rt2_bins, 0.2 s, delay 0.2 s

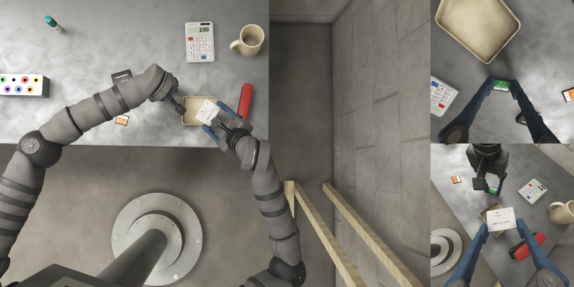R 645 -151 132, 36 54 -76, 93 -25 26, 68. L 694 41 26, 13 7 -99, -76 64 -5, 39. Camera 489 -200 1102, 8 2 -100, 31 -95 0

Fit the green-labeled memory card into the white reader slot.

0 128 128 128 128 128 128 134 127 126 137 118 126 181 180
